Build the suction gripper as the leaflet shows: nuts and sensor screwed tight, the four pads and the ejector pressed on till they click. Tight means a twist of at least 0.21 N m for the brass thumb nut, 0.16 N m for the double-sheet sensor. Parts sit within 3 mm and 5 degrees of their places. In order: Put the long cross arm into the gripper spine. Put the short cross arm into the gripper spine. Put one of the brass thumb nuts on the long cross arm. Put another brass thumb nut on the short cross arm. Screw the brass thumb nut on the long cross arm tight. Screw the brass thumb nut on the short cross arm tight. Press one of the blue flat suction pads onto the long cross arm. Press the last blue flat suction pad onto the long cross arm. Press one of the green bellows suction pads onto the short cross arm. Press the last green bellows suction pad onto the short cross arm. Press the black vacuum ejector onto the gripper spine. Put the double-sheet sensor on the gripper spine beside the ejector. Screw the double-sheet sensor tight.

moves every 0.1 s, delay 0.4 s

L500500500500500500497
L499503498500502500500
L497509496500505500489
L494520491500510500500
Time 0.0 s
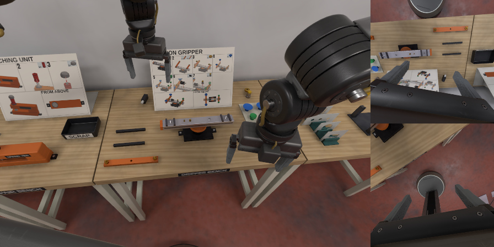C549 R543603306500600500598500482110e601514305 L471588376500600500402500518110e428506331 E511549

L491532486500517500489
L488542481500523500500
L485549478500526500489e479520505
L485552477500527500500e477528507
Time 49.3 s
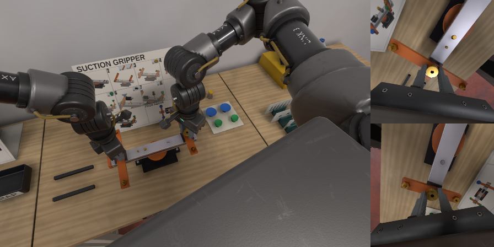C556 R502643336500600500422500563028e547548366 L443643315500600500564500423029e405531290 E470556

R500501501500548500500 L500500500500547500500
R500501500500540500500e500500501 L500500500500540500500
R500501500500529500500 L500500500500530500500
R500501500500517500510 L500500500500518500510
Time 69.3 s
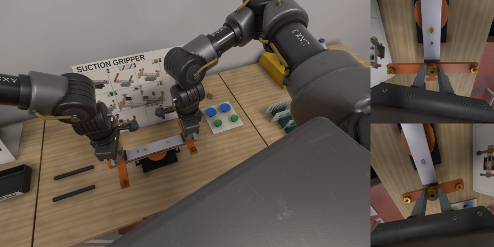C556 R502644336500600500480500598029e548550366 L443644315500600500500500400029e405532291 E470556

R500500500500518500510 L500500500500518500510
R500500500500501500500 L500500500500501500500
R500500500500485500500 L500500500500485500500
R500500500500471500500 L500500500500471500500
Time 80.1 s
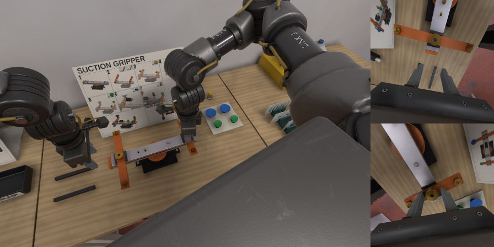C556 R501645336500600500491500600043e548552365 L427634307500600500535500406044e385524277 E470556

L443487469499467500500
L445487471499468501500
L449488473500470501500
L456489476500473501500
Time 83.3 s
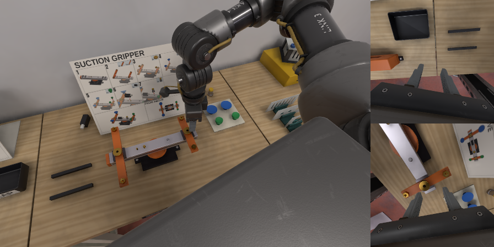C556 R505632341500600500492500600052e558538365 L366619274500600500600500504044e352524221 E470556

R541518541500503499504
R540517540501503499500
R535515536501502500500e518505493
R526511527
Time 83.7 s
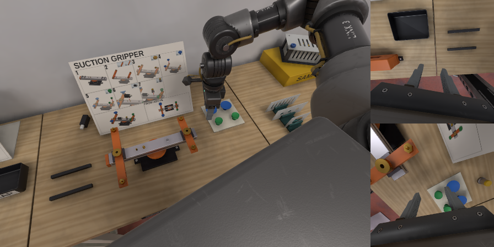C556 R524638360500600499496501600061e578543362 L366619274500600500600500504044e351524220 E470556

R515506516501501500500
R507503508
R503501504
R502501502
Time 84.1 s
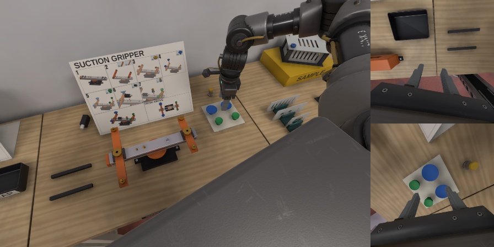C556 R541646377500600498499502600065e590547358 L366619274500600500600500504044e351524220 E470556

hold
hold
hold
hold
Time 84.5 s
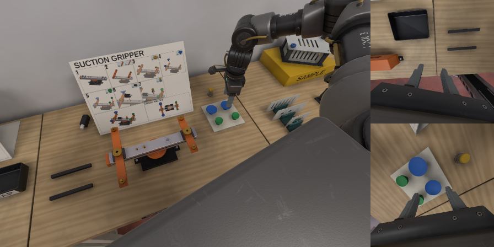C556 R546647382500600499500501600065e592548358 L366619274500600500600500504044e351524220 E470556

R500506500
R501513500501500500500
R501520500
R501524501
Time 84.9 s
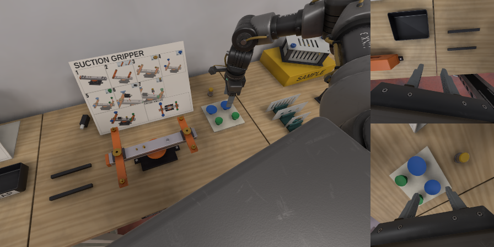C556 R546648383500600499500501600065e592548358 L366618274500600500600500504044e351524220 E470556

R501522500
R500516500
R499508500
hold
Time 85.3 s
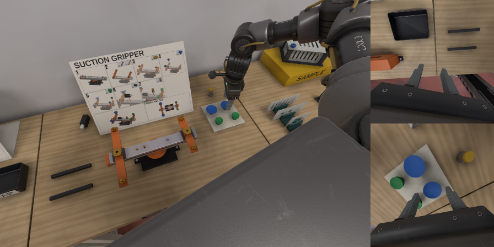C556 R546654383500600500500500600065e591550358 L366618274500600500600500504044e351524220 E470556

hold
R500500500501500500479
hold
R500500500500500500500
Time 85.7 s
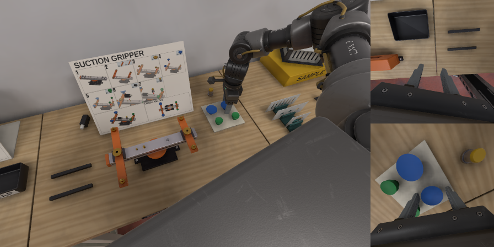C556 R546660383500600500500500600065e589555359 L366619274500600500600500504044e351524220 E470556

hold
R500499500500500500492
hold
hold
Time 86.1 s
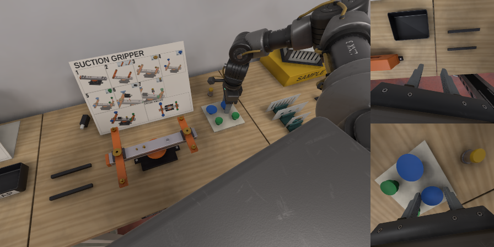C556 R546660383500600501500499600057e590555359 L366619274500600500600500504044e351524220 E470556

hold
R501493500
R500485499
R496476496
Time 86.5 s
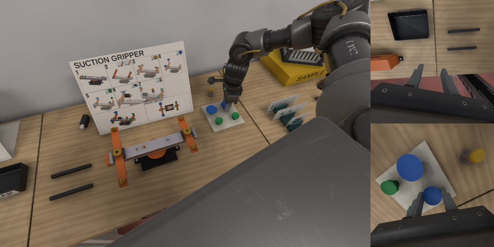C556 R546660383500600500500500600042e590554359 L366619274500600500600500504044e351524220 E470556

R491471490e501483500 Le500501500
R480472481500498500500e494482502
R469477471
R462479464499497500500
